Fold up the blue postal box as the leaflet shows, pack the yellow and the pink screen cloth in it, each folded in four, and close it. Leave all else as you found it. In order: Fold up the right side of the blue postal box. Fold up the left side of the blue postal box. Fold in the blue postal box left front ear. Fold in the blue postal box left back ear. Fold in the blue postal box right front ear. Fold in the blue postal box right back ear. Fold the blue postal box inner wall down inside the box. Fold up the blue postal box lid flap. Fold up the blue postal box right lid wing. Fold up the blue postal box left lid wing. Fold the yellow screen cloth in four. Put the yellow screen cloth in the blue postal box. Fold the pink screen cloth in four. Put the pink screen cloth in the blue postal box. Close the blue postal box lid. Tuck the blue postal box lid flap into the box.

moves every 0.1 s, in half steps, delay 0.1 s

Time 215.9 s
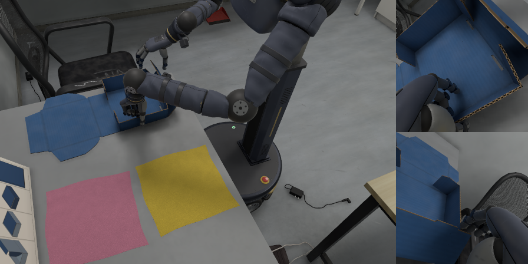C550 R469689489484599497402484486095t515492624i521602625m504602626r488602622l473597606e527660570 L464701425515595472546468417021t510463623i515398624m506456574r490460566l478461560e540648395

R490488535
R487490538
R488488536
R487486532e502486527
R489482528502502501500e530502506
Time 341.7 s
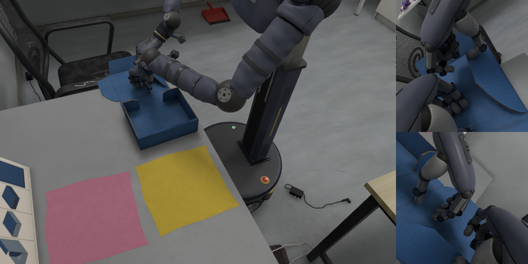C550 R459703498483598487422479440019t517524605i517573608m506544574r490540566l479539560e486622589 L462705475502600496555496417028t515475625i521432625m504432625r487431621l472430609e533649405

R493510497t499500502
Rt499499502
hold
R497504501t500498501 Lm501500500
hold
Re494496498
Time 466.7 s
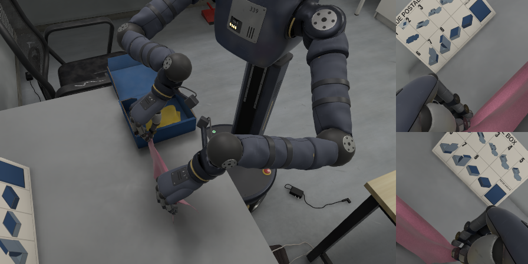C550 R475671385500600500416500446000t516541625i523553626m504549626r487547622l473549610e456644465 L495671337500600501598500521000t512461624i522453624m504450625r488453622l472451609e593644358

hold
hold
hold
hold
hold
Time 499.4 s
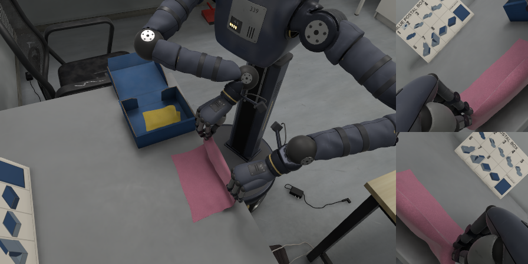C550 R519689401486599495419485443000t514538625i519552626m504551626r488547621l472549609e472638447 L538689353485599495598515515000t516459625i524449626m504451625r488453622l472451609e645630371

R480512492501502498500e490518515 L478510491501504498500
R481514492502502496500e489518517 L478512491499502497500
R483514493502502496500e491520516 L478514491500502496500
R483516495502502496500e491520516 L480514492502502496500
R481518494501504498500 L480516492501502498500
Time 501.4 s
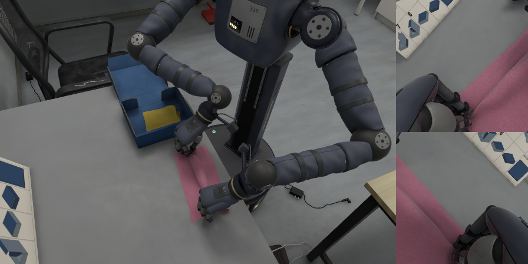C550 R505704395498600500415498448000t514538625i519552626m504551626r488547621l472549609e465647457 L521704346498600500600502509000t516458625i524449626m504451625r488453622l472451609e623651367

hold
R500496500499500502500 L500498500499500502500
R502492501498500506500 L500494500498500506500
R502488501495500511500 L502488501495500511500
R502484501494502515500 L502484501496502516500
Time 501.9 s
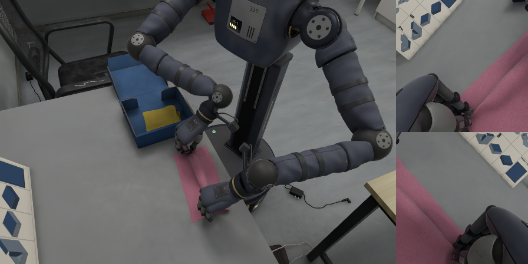C550 R505703395493600498415493448000t514538625i519551626m504551626r488547621l472549609e465646456 L521703346493600498599507509000t516458625i524449626m504451625r488453622l472451609e625650368

R502482501495502517500 L501482498495502517500
R502482501494500519500 L499480497492500519500
R498484499494500521500e518510492 L498484499494500521500
R496484498494502521500e520522499 L494484498494500521500
R496488500494502519500e517514496 L493486497494502521500
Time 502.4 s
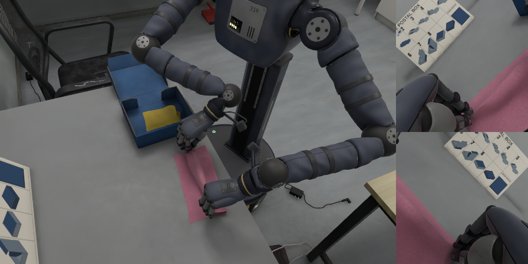C550 R504698394475597493417475449000t514538625i519552626m504551626r488547621l472549609e470647454 L520698345475597493596526508000t516459625i524449626m504451625r488453622l472451609e631648370

R494490498494500519500e510472476 L490490498494502521500
R491494496494500521500e512442460 L489496495494500519500
R489498495494502521500e516440461 L487498495494500519500
R488500497495502517500e519454469 L486502497494502519500
R486500497494502515500e516464476 L486502497493502517500
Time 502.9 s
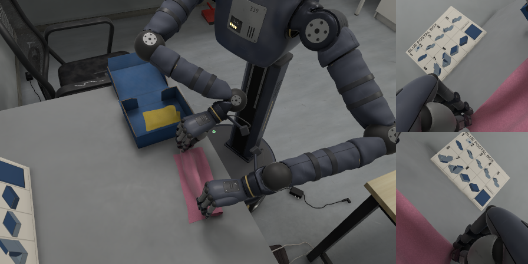C550 R501696393457590487424457452000t514538625i519552626m504551626r488547621l472549609e474636445 L516696344457589488590544504000t516459625i524449626m504451625r488453622l472451609e633650372

R488500497495500511500e513476484 L486500497495500511500
R492500499499500508500e508486490 L491500496497500507500
R496500498e507494494
hold
hold
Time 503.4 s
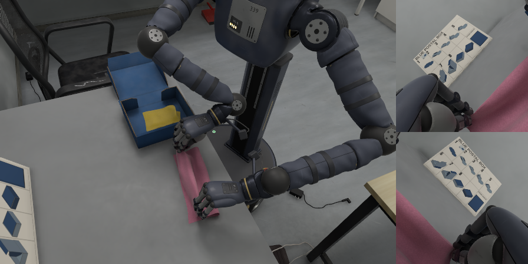C550 R499696392452586486426451453000t514538625i519552626m504551627r488547621l472549609e476633443 L514696343451586486587549503000t516459625i524449626m504451625r488453622l472451609e632651373

hold
R503496503e504492495 L504496502
R509492506e509478489 L509492504
R517488507e518472483 L517488507
R524484510e523464479 L522484509
R528486511e531464478 L526486511
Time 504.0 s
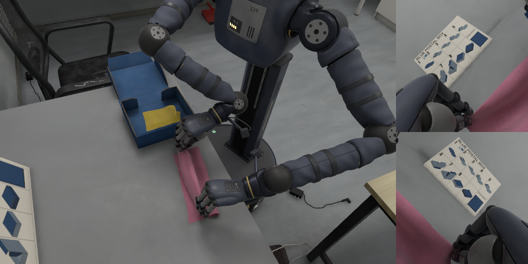C550 R502694393452586486426451453000t514538625i519552626m504551627r488547621l472549609e479626439 L517694344452586486587549503000t516459625i524449626m504451625r488453622l472451609e636648373

R532490513e534468479 L532490511
R532494513e535476482 L534492512
R524496510e527484487 L532494513
R511498505 L519498508
hold
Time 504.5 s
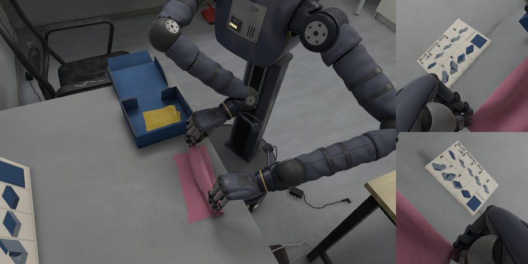C550 R509692396451586486426451453000t514538625i519552626m504551627r488547621l472549609e487621435 L525692347451586486587549503000t516459625i524449626m504451625r488453622l472451609e643641374

hold
hold
hold
R498502499 L498500499
R494506498e494512504 L493504497
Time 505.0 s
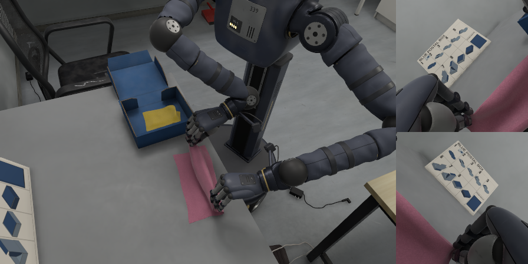C550 R509692396452586486426451453000t514538625i519552626m504551627r488547621l472549609e486621435 L525692347452586486587549503000t516459625i524449626m504451625r488453622l472451609e643641374

R489510495499502497500e486516507 L487508495501500498500
R487512495e485520509 L483512493
R486516492500502496500e485520509 L481514492501502498500
R486520492500504496500e488518508 L480516492501502498500
R487522495502504494500e487524510 L480520492502504496500
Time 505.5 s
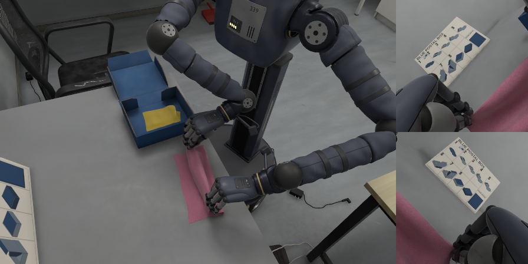C550 R506696394454588486424453455000t514538625i519552626m504551627r488547621l472549609e483626438 L521695345453587487588548502000t516459625i524449626m504451625r488453622l472451609e638647373

R490522494502504494500e487526512 L480520492502504494500
R493518495501504492500e487522512 L485520494501502492500
R498514499502502490500e487520512 L493518497501502492500
R504512502502500490500e487518512 L500514500501502492500
R504510502502498490500e487518512 L504512502502500490500
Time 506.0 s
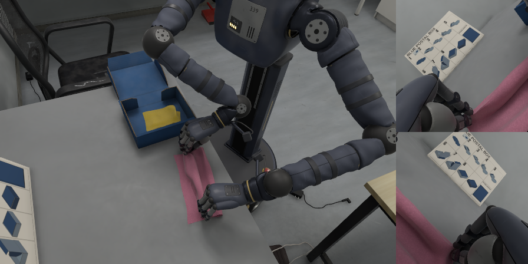C550 R505701393461591490419460456000t514538625i519552626m504551627r488547621l472549609e479632441 L517701344459590490591542500000t516459625i524449626m504451625r488453622l472451609e632650372

R503508503502498490500e486520514 L504510500503500488500
R503508503501500492500e486518514 L504508502503500488500
R503508503501500492500e491518511 L504508502504500491500
R504506502501500492500e491518511 L504506502503500493500
R502504501502500494500e491516511 L504504502500500494500
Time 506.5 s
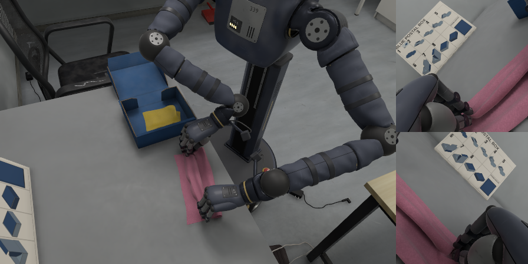C550 R506703394468594491417467455000t514538625i519552626m504551627r488547621l472549609e476637444 L519703344467594492594533501000t516458625i524449626m504451625r488453622l472451609e631650371

R502502501502500496500e494514509 L502502501500500496500
Re496508505
hold
hold
hold
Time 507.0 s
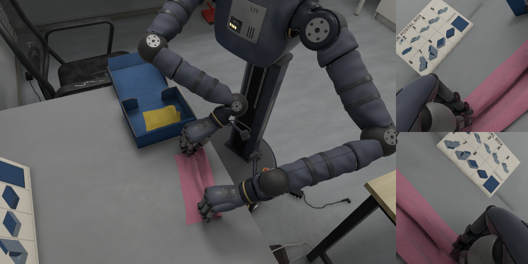C550 R506704394470595492416470455000t514538625i519552626m504551627r488547621l472549609e475639446 L519704344469595492595531502000t516458625i524449626m504451625r488453622l472451609e631650370

R499500502502500494500 L497500501502500494500
R499500502503502488500e488514514 L496500500503502488500
R498500499503504482500e479526526 L494500500506504481500
R498502499506504474500e476532533 L492502499506504474500
R498502499507502473500e475532535 L490502498507504473500
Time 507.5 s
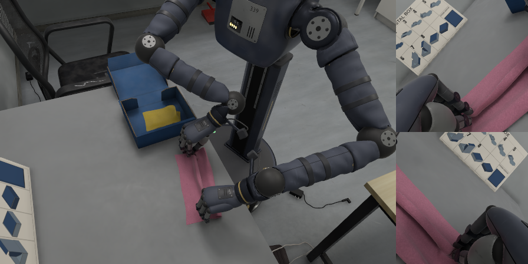C550 R507704394483599496412483456000t514538625i519552626m504551627r488547621l472549609e471644451 L519704344483598496598517500000t516458625i524449626m504451625r488453622l472451609e625650368

R498502499506502474500 L492502499507504473500
R497502501505504478500 L494500498505502478500
R497502501502502486500e484492507 L496500498503502486500
R500500500500500494500
L500498500499500497500
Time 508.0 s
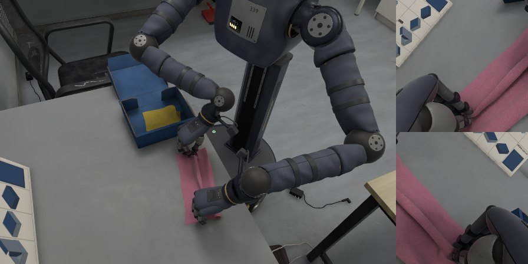C550 R507705394500600499410499457000t514538625i519552626m504551627r488547621l472549609e467645455 L518705344499600501600501498000t516458625i524449626m504451625r488453622l472451609e617650365

hold
hold
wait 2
R500502500 L500502500
R500504500
hold
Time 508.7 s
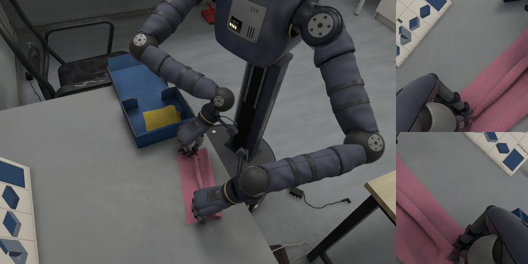C550 R507705394500600499409500457000t514538625i519552626m504551627r488547621l472549609e467646455 L518705344500600500600500499000t516458625i524449626m504451625r488453622l472451609e617650365

R500502500
R500504500
hold
hold
Rt503525490 Li496514494
Rt502516494i501494498m500499498r499507501l499506502 Lt501487494i497506497m500499498r499493501l499494501
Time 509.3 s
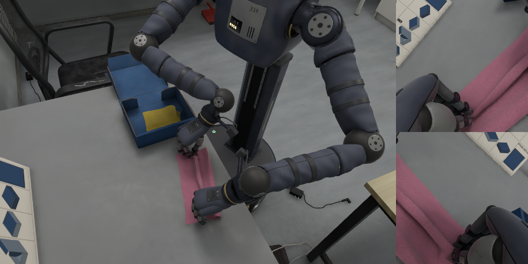C550 R507706394500600499409500457000t514538625i519552626m504551626r488547621l472549609e467646455 L518705344500600500600500499000t515458625i523448626m504451625r488453622l472451609e617650365

Rt501497498i502510501m500511499r499514501l498515502 Lt500506499i499489501m500485501r499482502l498485501
Rt501484500i501520500m500517500r499523501l500521500 Lt500521500i499481500m500481501r500479501l500479500
Rt501481500i501522499m501520500r501517500l502520499 L500500500t500524501i499482500m500485500r500482499
Rt500486500i500519497m500513500r501509499l503508499 Lt500516500i499488498m500489499l501491500
Rr501505499l501505499 Li500496499r500495499l501494500
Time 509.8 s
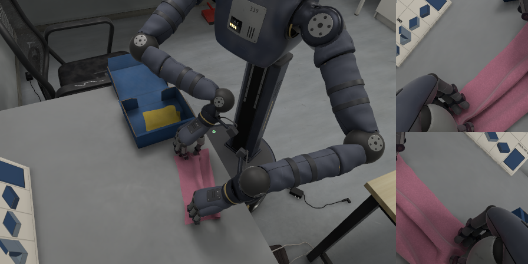C550 R507706394500600499410500457032t515523625i521570626m504571626r487570622l472573610e467646455 L518705344500600500600500499032t515477625i521429626m504432625r487429622l472429610e617650365

Ri500502500m500501500 Lt500501500
Ri500498501
Rl500501500
R499502502
R499504502
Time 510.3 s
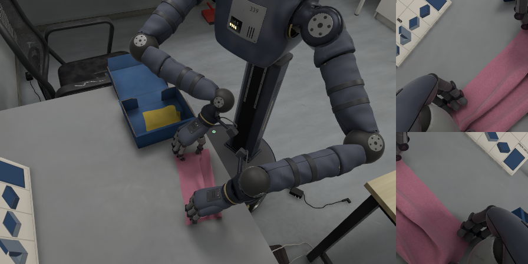C550 R507706394500600499409500457038t515520624i521574625m504573626r488573622l472576609e467646455 L518705344500600500600500499038t515480625i521427625m504427625r487426622l472425610e617650365

R500504500 L499502502
R500506500
hold
R502504501
Rt500501501m500501500
L501502498
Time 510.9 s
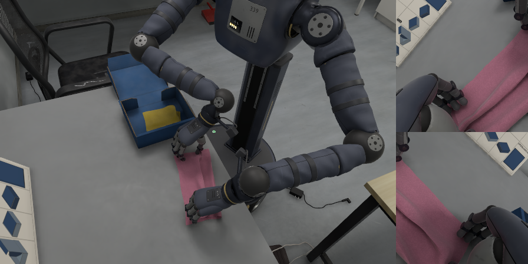C550 R507706394500600499409499458038t515521624i521573625m504573625r488573622l472576609e467646455 L518705344500600500600500499038t515480625i521427625m504427625r487426622l472425610e617650365

hold
R499504502
hold
Rt500499500
L500502500
R500502500
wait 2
Rt500499499
L500498500
L500492500
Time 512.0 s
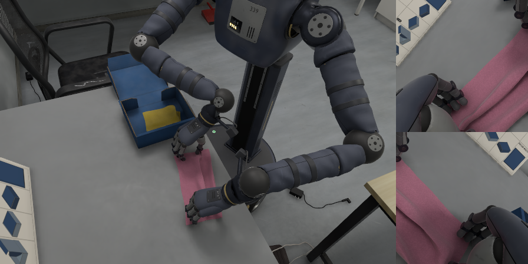C550 R507706394500600499409500457038t515521624i521573626m504574625r488573622l472576609e467646455 L518706344500600500600500499038t515480624i521427625m504427625r487426622l472425610e617650365

Rt500499500 L500488500
L502490501502496501500
L504494502502492501500
L507498503500490500500
Rt500499501m500500501 L509500504498488499500
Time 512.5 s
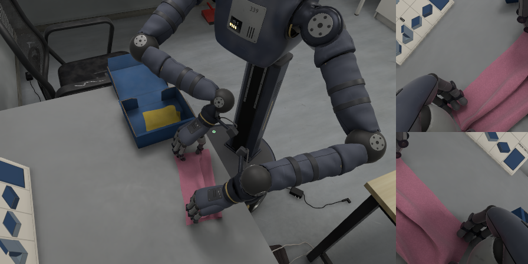C550 R507706394500600499409500457038t515520624i521573626m504574625r488573622l472576609e467646455 L519703344499600501600501502038t515480624i521427625m504427625r487426622l472425610e619649365

L509500504500490500500
Ri501500500 L506500502500492500500
L502506501
Rm500500499 L500510500
L500508500
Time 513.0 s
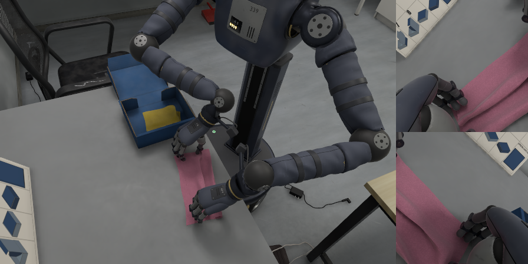C550 R507706394500600499409499457038t515520625i522573626m504573626r488573622l472576609e467646455 L520704345500600500600500510038t515480624i521427625m504427625r487426622l472425610e621649366

Ri499500500
hold
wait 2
L500502500
L500504500
hold
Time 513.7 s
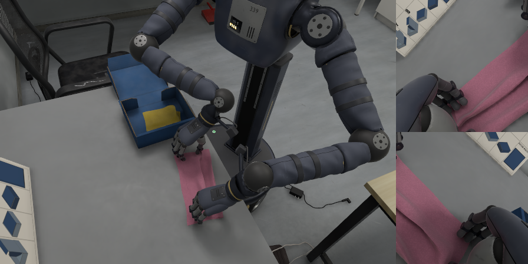C550 R507706394500600499410500457038t515520625i521573625m504573625r488573622l472576609e467646455 L520705345500600500600500509038t515480624i521427625m504427625r487426622l472425610e621650366

L499502502
L499502502
L500504500
hold
L500504500
Rt500500499
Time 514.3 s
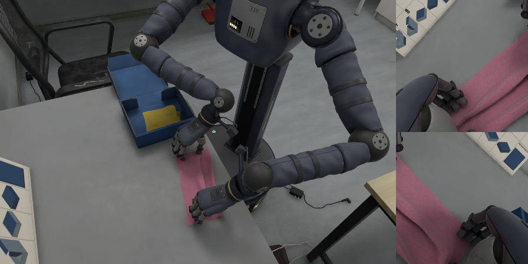C550 R507706394500600499409500457038t515520624i521573625m504573625r488573622l472576609e467646455 L520706345499600500600501510038t515480624i521427625m504427625r487426622l472425610e621650366

L500506500i499499500
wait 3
Rt500500501 Lt501506500i500493500m500493501r500494500l500494500
L499504497t501516499i500482499m500483500r500486500l500485499
Ri501500500 L497504497t501521499i500478499m500478500r500485500l501487499
L496506498t500520499i500482499m500481499r500490500l501493499
L496504498t500507500i500496500m500487499l500497499
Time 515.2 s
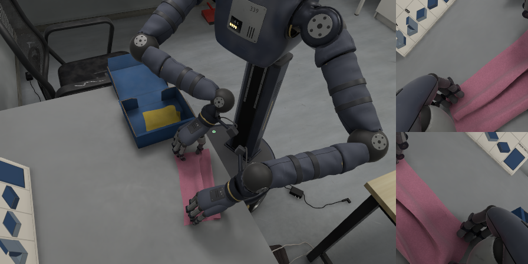C550 R507706394500600499409500457038t515521625i521573625m504573625r488573622l472576609e467646455 L519706345499600500600501509080t515500624i521404625m504407625r487411622l473410609e620650366

L494504498t500498501i500504501r500498500
Ri499500500 L494504498t500495501i500506501m500498500
L497504497m500501501
L497506497t500498500i500504500m500503501
Rt499499500 L497506497m500504501
